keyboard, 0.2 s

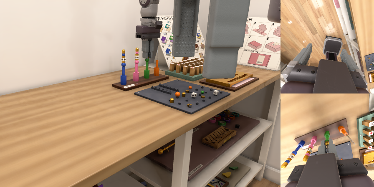R 36 197 1058, 0 100 0, 82 0 58, 13. L 66 49 273, 0 100 0, -15 0 99, 94. Base. Camera 303, 1 33 94, 100 -3 0

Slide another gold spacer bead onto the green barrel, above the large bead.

R> d1 z15
